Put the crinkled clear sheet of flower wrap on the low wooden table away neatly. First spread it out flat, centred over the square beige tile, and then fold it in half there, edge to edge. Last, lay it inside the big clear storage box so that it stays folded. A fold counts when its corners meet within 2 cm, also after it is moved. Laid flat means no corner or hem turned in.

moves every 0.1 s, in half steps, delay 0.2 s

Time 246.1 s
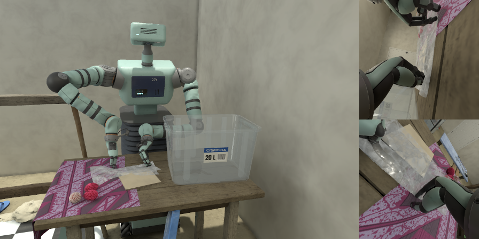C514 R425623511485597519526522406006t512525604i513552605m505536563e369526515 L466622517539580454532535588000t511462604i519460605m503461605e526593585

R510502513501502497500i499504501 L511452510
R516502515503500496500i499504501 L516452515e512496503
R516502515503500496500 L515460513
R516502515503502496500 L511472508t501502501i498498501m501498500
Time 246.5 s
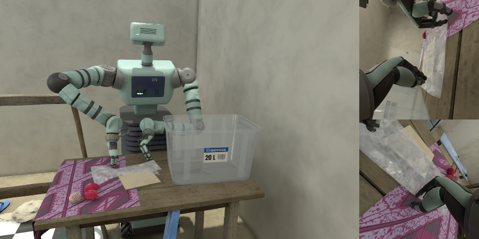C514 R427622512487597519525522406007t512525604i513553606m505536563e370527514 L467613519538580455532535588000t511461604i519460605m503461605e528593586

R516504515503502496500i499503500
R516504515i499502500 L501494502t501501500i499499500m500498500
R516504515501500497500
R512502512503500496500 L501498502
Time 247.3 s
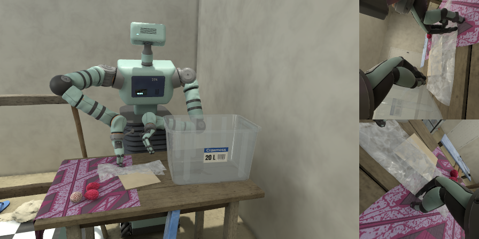C514 R432623516491597520525522406007t512525604i513554605m505536563e373529513 L469609521539580454532535588000t511464604i518459605m503458605e529593587

Ri499501500
hold
L503498501
Ri499500501 L504498500
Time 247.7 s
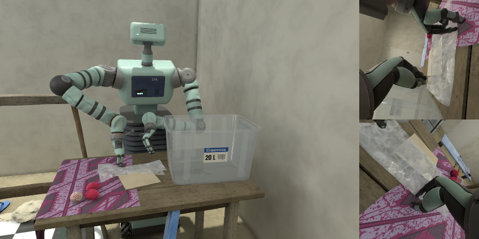C514 R432623516491597520525522406007t512525604i513554605m505536563e373529513 L469609521539580454532535588000t511464604i519459605m503458605e529593587

L503498501t500498499
hold
hold
L501498502
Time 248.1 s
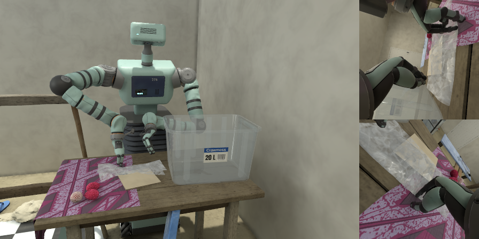C514 R432622516491597520525522406007t512525604i513553606m505536563e373529513 L470609520539580454532535588000t511464604i519459605m503458605e529593587

Ri500500499 Lt501497499
hold
hold
hold
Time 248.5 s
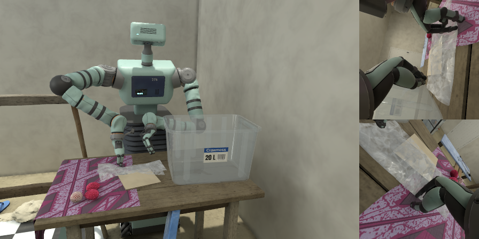C514 R432623516491597520525522406006t512525604i513553605m505536563e373530513 L470609521539580454532535588000t511464604i519459605m503458605e529593587

hold
R500502504500500500500
Ri500500501
hold
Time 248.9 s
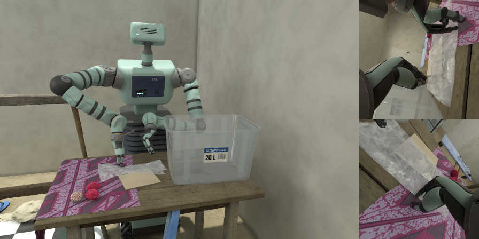C514 R432623516491598520525522406006t512525604i513553605m505536563e373530513 L470609521539580454532535588000t511464604i519459605m503458605e529593587

hold
hold
hold
Lt500498499
hold
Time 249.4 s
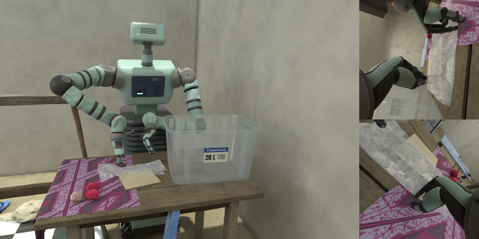C514 R432623516491598520525522406006t512525604i513552605m505536563e373530513 L470609521539580454532535588000t511464603i519459605m503458605e529593587

hold
Lt500497499
hold
Ri500501500
hold
hold
hold
hold
hold
Ri500501500
hold
hold
hold
hold
hold
hold
hold
hold
hold
hold
Lt501497499
Ri499502501
hold
Ri500502501
hold
hold
hold
hold
hold
hold
hold
hold
Lt500497499
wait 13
Ri500502500
hold
hold
hold
hold
hold
hold
Ri500501501
hold
hold
hold
hold
hold
hold
hold
hold
Ri500502500
hold
hold
hold
hold
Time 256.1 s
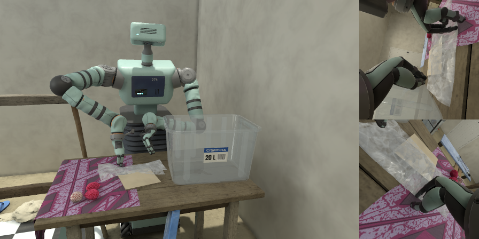C514 R432623516491598520525522406006t512525604i513553605m505536563e373530513 L470609521539580454532535588000t511464603i519459605m503458605e529593587

hold
hold
hold
hold
hold
hold
hold
Ri500501501
hold
hold
hold
hold
hold
hold
hold
hold
Ri500502500
hold
hold
hold
Ri500502501
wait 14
Ri500502500
hold
hold
hold
hold
hold
hold
hold
hold
hold
hold
Ri500501501
hold
R500500504
R498494505
R495484504
R495468503
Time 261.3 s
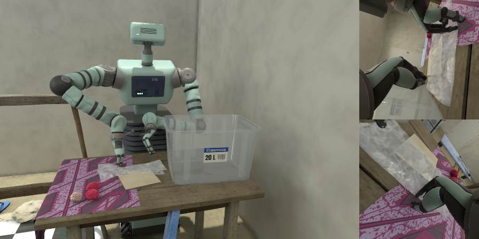C514 R432622516491598520525522406007t512525604i513553606m505536563e373530513 L470609521539580454532535588000t511464603i519459605m503458605e529593587

R491456500i500499499e484462503
R486454493501500497500e476458509
R482456484502500495500
R476460472503500492500 L493496494499498503500
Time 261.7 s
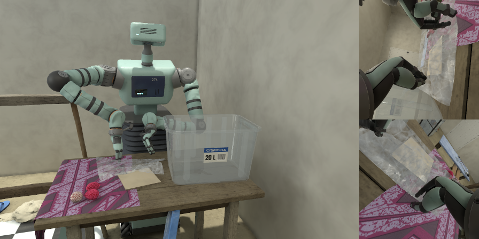C514 R430614515492598521526522406006t512525604i513553605m505536563e368522515 L470609520539580454532535588000t511464603i519459605m503458605e529593587

R471462461505500487500 L484494485497498508500
R466460452506500484500 L472492473496498515500
R463458444506500484500 L461492463494498520500e477490469
R459458442506500484500 L454492458493500528500
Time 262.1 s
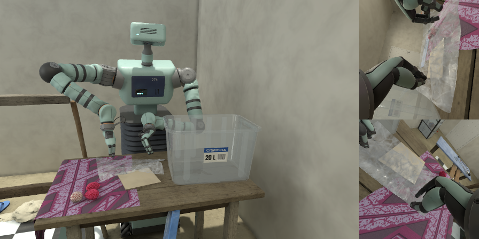C514 R424606507501597524528523407006t512525604i513552605m505536563e357514522 L466608517534582454528538588000t511464603i519459605m503458605e526593585

R460458443505500482500 L455496455493502532500
R465462448504500485500 L456498454494504534500
R469466453505500487500 L459500455493506536500
R478472466504500489500 L462502456493506536500e497482470
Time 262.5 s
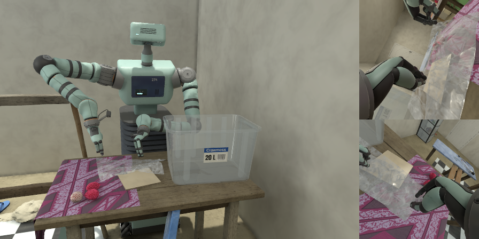C514 R416598494513595528531523408006t512525604i513552605m505536563e348508531 L455608506516585450519547586000t511464603i519459605m503458605e521591579

R486482480501500493500 L462504456493506536500
R494490492 L464504461492506535500t501495499i499505498m501505499
L469504466493506532500t502491497i499508496m501506498
L477508473496504524500t502489496i498508496m501506498
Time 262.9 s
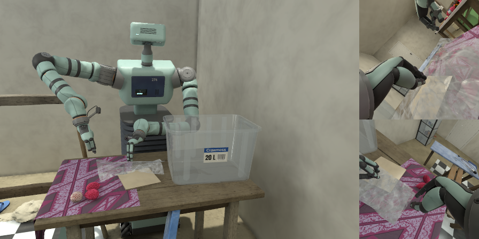C514 R412594489519593530532523408006t512525604i513552605m505536563e346506533 L446609497491583445509556583000t511464604i519459605m503459605e519588574

L485514483497504517500t502489496
L491520491498502510500m500505498
L496526497t503489497i498505498
L501528502499500503500t503489497i498507497e496498497
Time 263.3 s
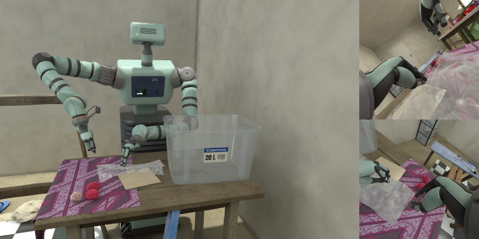C514 R412594489519594530532523408006t512525604i513552605m505536563e346506533 L441613492479580444503558581000t511463603i519462604m504460606e516587572

L501528502
L501524502
R501498502 L502520504
L502510504
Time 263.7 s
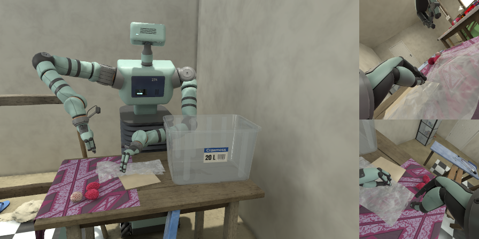C514 R412594489519594530532523408006t512525604i513552605m505536563e346506533 L441619492478579443502559581000t511461604i519461604m503460606e515587573

L501502502
hold
hold
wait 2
R504496503
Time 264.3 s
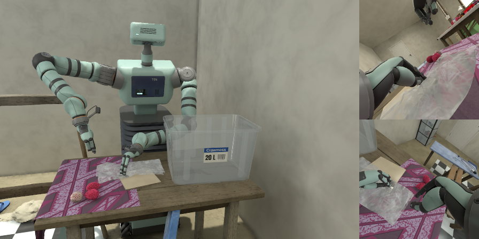C514 R412594489519594530532523408006t512525604i513552605m505536563e346506533 L441621492478579443503559581000t511461604i519461604m503460606e515588573

hold
R504496503
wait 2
R506506499502498499500
R512518497504494500500e523506474 L501498502
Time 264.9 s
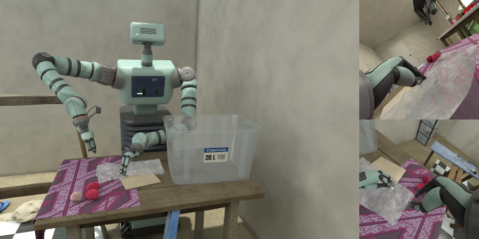C514 R413594489519594530532523408006t512525604i513552605m505536563e346506533 L441621492478579443503559581000t511461604i519461604m503460606e515588573

R518534496509490500500e536512463
R523546493513488499500
R527552492514488498500
R527552492513488499500
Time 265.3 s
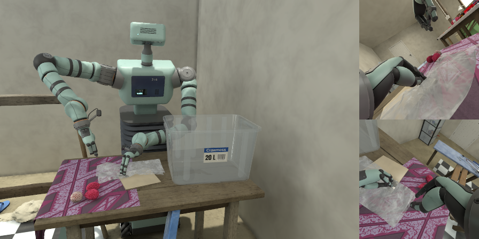C514 R415600488517592536537528411006t512525604i513552605m505536563e353509526 L441621492478579443503559581000t511461604i519461604m503460606e515588573

R522544494511488499500 L501498502
R517536494509492500500
R512528497504496500500
R508522498502496499500
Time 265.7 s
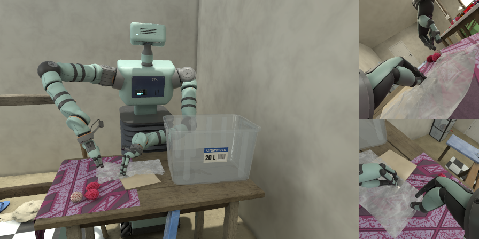C514 R420611486515587546545536418006t512525604i513552605m505536563e359518520 L441621492478579443503559581000t511461604i519461604m503460606e515588573

R504520498
R501520497
R502520499
R502520499
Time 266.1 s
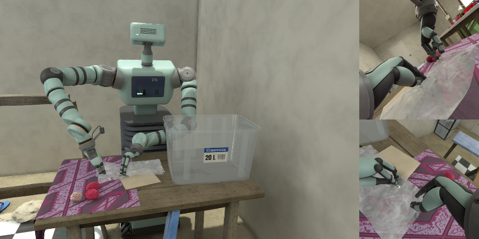C514 R422617485514586549547538420006t512525604i513552605m505536563e361523518 L441621492478579443503559581000t511461604i519461604m503460606e515588573

R502518499
R502514499
R503506501
hold
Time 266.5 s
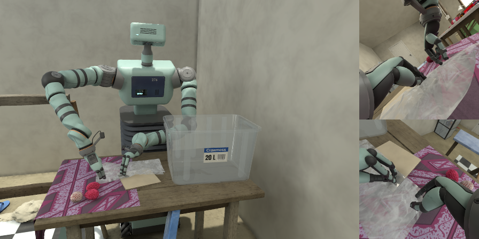C514 R422622484514586549547537420006t512525604i513552605m505536563e363527518 L441621492478579443503559581000t511461604i519461604m503460606e515588573

R501498502
Ri499502501
Ri499503501
hold
Ri499504501
hold
hold
Ri499505501
hold
Ri499506502
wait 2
Ri499507501
hold
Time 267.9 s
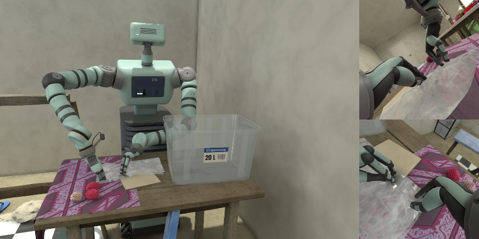C514 R422623484514586548547537420006t512525604i513551605m505536563e363527518 L441621492478579443503559581000t511461604i519461604m503460606e515588573

hold
Ri499508501
hold
hold
hold
hold
Ri498508502
hold
hold
Ri498509501
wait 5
Ri498509501
hold
hold
Ri498509502
hold
hold
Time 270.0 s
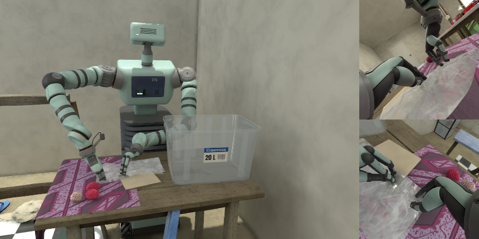C514 R422622484514586548547537420006t512525604i513552606m505536563e363527518 L441621492478579443503559581000t511461604i519461604m503460606e515588573

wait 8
Ri498510501
hold
hold
hold
hold
hold
hold
hold
R502490504
R506478504
R517472508i499506500
R526472512i500496499e518478492
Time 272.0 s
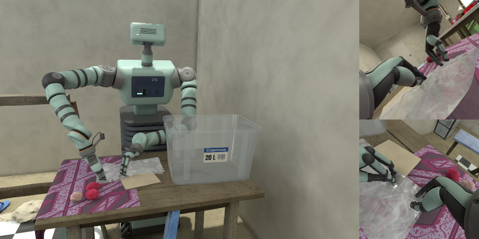C514 R422621484514586548547537420009t512525604i512558606m505536563e362525518 L441621492478579443503559581000t511461604i519461604m503460606e515588573

R530486512i501492499e524486489
R527502510
R516514506
R508516503i500498500
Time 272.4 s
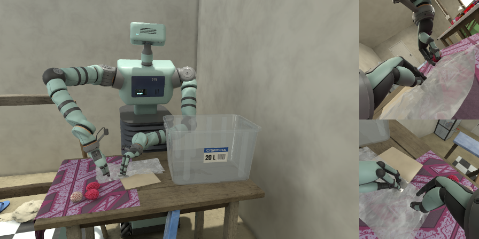C514 R427618486514586548547537420008t512525604i512556606m505536562e366522516 L441621492478579443503559581000t511461604i519461604m503460606e515588573

R504516503
R502514504
R501508502
hold
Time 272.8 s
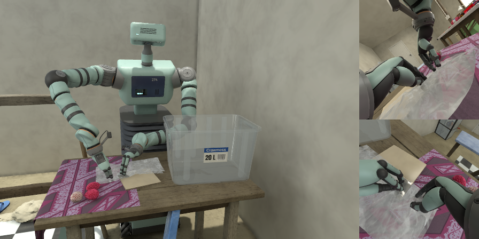C514 R429622486514586548547537420006t512525604i513553606m505536562e368525515 L441621492478579443503559581000t511461604i519461604m503460606e515588573

Lm501506497
hold
R500500504i499503500
hold
Ri499504500
hold
Ri499504501
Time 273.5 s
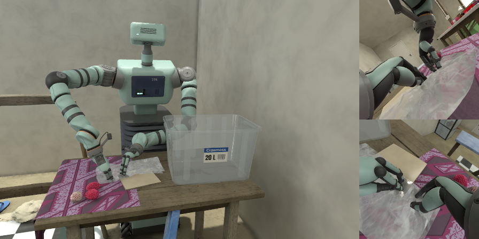C514 R429623486514586548547537420006t512526604i513551604m505536563e368526515 L441621492478579443503559581000t511461604i519461604m503460606e515588573

Ri499505501
Rt500504499i500500501m500500499
Rt501508498i501496499m500500498
Rt501511497i501492498m500500497
Rt500497501i499503501m500500501
Ri499506502
Ri498508502
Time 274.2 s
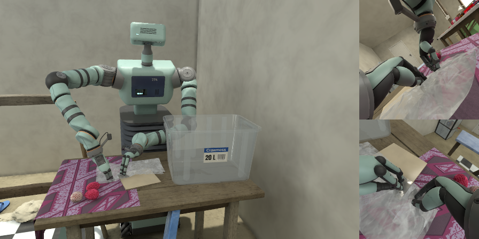C514 R429623486514586548547537420000t513533602i514547604m505536560e368526515 L441621492478579443503559581000t511461604i519461604m503460606e515588573

Ri499507502
Ri499507501
Ri499508501
Ri499508502
hold
Ri498508502
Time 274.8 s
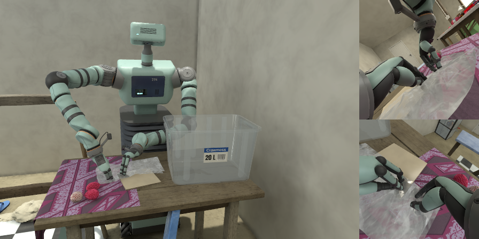C514 R429623486514586548547537420004t513526604i513550604m505537563e368526515 L441621492478579443503559581000t511461604i519461604m503460606e515588573

Ri498509502
hold
Ri498510501
hold
Ri498511501
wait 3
Ri498511502
hold
hold
Ri498511502
hold
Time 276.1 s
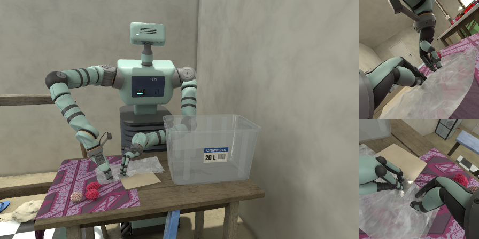C514 R429622486514586548547537420005t513526604i513552605m505537563e368526515 L441621492478579443503559581000t511461604i519461604m503460606e515588573

hold
hold
hold
hold
Ri498512502
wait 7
Ri498513502
hold
hold
hold
Ri498513501
hold
hold
R498492501 L504488503
R495480503i498514501 L506476504
R490466502i499510501 L511468506501500497500
R484452503498502501500i500503500 L520464506500500496500
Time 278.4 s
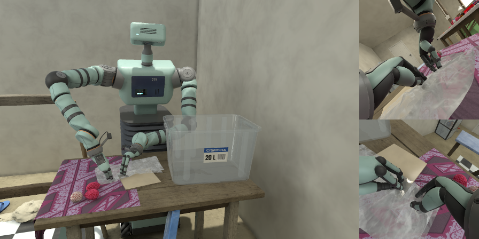C514 R428621486514586548547537420009t513526604i512558606m505537563e367524516 L441620492478579443503559581000t511461604i519461604m503460606e516588573

R473448504496504502500i501492499 L532474507502500490500
R464450504494506501500i501489499 L543486506503498488500e535492495
R458452504492506502500i501490499 L546494505505498487500
R457456502492506502500 L541500503505498487500
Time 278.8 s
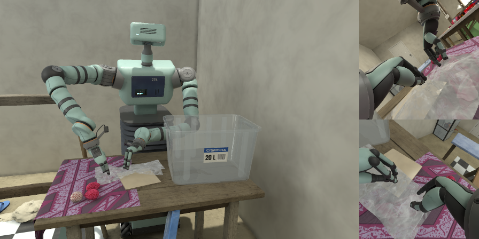C514 R423612486514588546545536418010t513526604i512560606m506537563e360516520 L447615493482581445506557582000t511461604i519461604m503460606e522587573

R466466503494506501500 L529508502502500490500
R479476503496504502500 L518514500500500496500
R493486503 L509520500501500497500
L504520500
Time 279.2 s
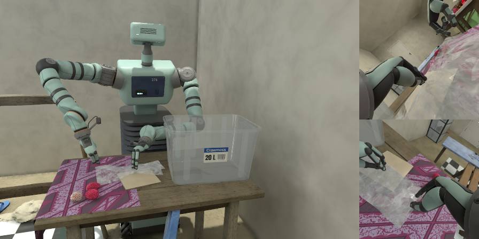C514 R415604486516590540541531414006t513526605i513553606m506537563e353511525 L455616493489584446510555583000t511461604i519461604m503460606e527586574

R501498502 L503518501
L501514502
L501508502
hold
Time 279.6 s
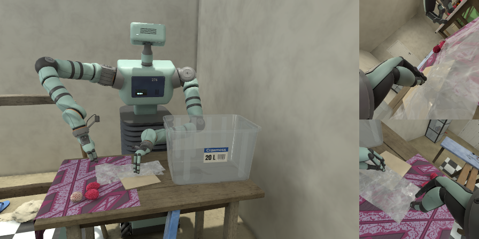C514 R414603486516590540540531414006t513526605i513553605m506537563e353511526 L456621493490584447510554584000t511461604i519462604m503460606e526587574

hold
hold
hold
hold
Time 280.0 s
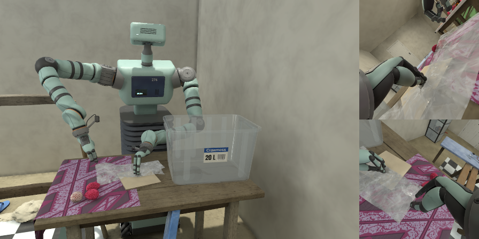C514 R414603486516590540540531414006t513526605i513553605m506537563e353511525 L456622493490584447510554584000t511460604i519462604m503460606e526587574

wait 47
L501498502
L501500506500502500500
R504498503 L499498512500504500500
R511502506e515500489 L498498514500506500500
R521508508499500498500e519502484 L497498517500506500500e512494497
R532514512499498498500 L497498517500506500500
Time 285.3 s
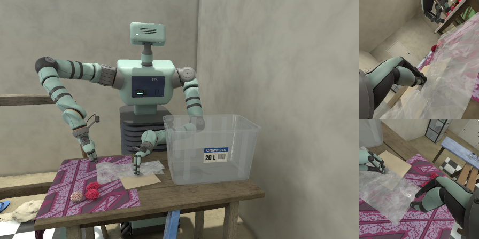C514 R415604486516590540540531414006t513526605i513553605m506537563e354510525 L455622494489584447512554583000t511460604i519462604m503460606e527587575

R542518514 L497498512500506500500
R546522514497498499500 L499498507
R546522514
R536520512499498498500
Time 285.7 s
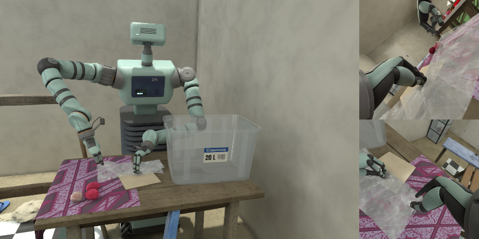C514 R422608488516590540542530414006t513526605i513553605m506537563e360512520 L455622497487584448516554583000t511460604i519462604m503460606e529587575

R527520510
R518520505499498498500
R511520504
R505520502
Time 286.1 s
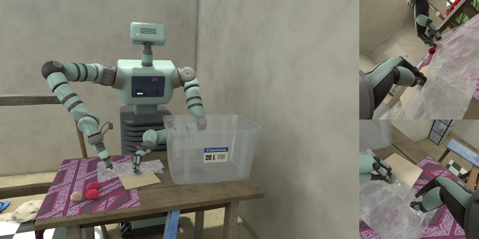C514 R429613490516590540543530415006t513526605i513553605m506537563e365516517 L455622497487584448516554583000t511460604i519462604m503460606e529587575

R503520501
R503520501
R503520501
R503520501
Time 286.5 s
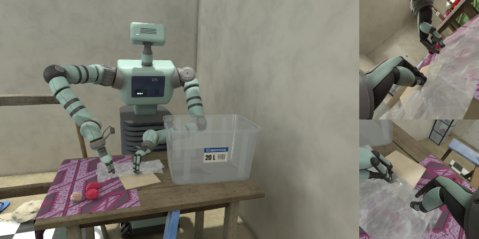C514 R430619490517590540544529415006t513526604i513553605m506537563e366520516 L455622497487584448516554583000t511460604i519462604m503460606e529587575

R503516501
hold
hold
hold
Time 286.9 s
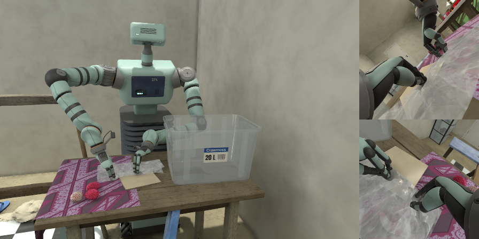C514 R431623489517590540544529415005t513526605i513551605m506537563e368523515 L454622497487584448516554583000t511460604i519462604m503460606e529587575

R499500503501500502500i500503501e514496493 L500486504
R499500503504500503500i499503501 L497474508
R502500504 L493462512499502503500
Ri499504501 L485456516500504504500
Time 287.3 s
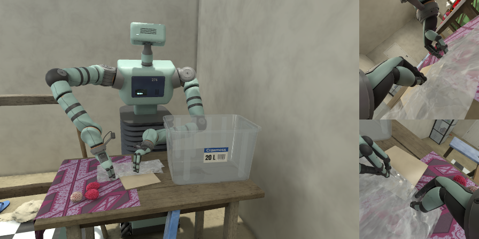C514 R431623489516590540544530415005t513526604i513551605m505537563e369522514 L454619498487584448516554583000t511460604i519463604m503460606e529587575

Ri499505501 L474464521504506509500
L462476527507510514500
Ri499506501 L451488532509516520500t502503501i499496501m501498499e497496493
L443496533511520524500e496494491
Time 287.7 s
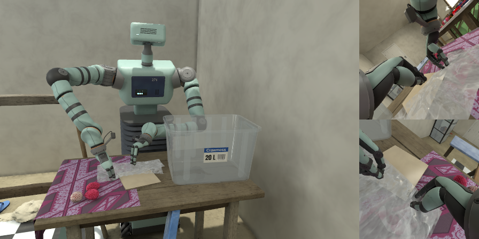C514 R431623489516590541544530415005t513526604i513550605m506537563e370522514 L449613502481584450516553583000t511460604i519463604m503460606e530587575

Ri499506501 L441500534512520525500t501503500i500496501e490496493
Ri499507501 L445500533512520525500
L455502527509516520500t501502500i501497501
Ri499507501 L467504520507512514500t501501500m500501500
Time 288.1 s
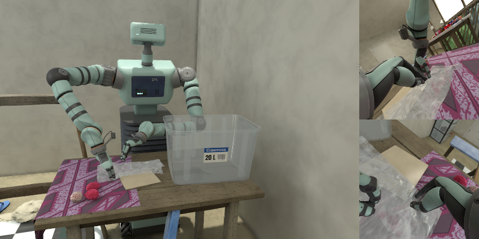C514 R431623489516590541544531415005t513526604i513551605m505537563e370522514 L435613510457582463519548585000t510462603i518461604m503457606e527587574

Ri499508501 L478506515504508509500t501500500i501498501m499501500
L485512511503504505500i501498501
Ri499508502 L491516509502502504500t500501500
Ri498508502 L495518509i501498501m500500499
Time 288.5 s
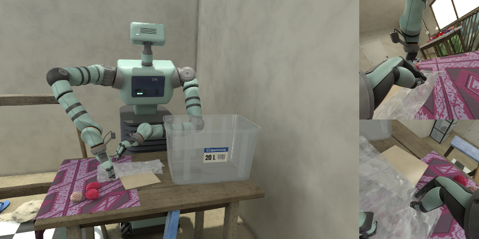C514 R431623489516590541544531415005t513526604i513552604m505537563e370522514 L428615514449580469521547586000t511461603i519460605m502458606e525588575

L499522507t500502500
L498522505t501499500i500503499m501504499
L498518505t501495499i499506498m501506499
Ri498508502 L500514504t502491498i498507497m501507498e497502499
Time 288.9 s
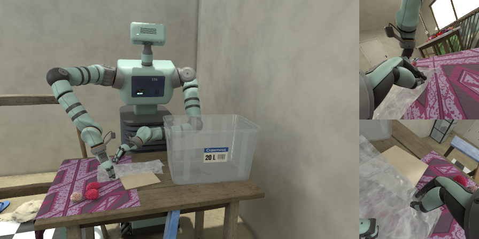C514 R431623489516590541544531415005t513526604i513552605m505537563e370522514 L427620515448580470521547586000t511461603i520460605m502458605e523590578

Ri498509502 L499508503i498506497
Lt502492497m501506497
Lt502492497
hold
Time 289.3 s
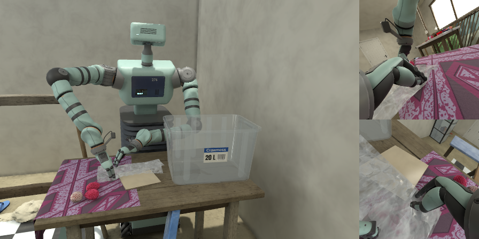C514 R431623489516590541544531415005t513526604i513552605m505537563e370522514 L427622515448580470521547586000t511459603i520463603m502459606e523590578

Lt502492497i497505498m502506497
Ri498510502
hold
Lt502492497
hold
Ri498511501
